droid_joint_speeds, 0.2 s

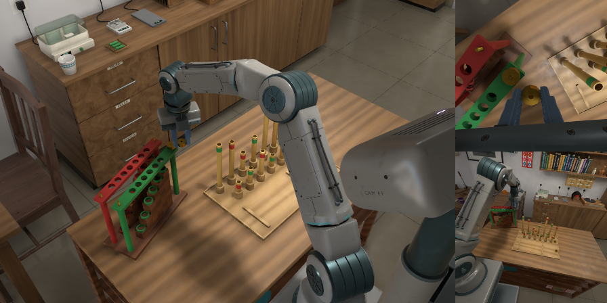R joints 27 39 29 79 -19 67 -147, 641 -87 258, 0 0 -100, -47 -88 0, 26. Torso joints 596. Base. Camera -96 516 1119, 49 -53 -69, -74 -68 0

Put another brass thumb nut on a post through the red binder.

[-0.33, 0.54, 0.17, -1.18, -0.25, 0.72, -0.91, 1.00, 0.000, 0.000, 0.000, 0.00]
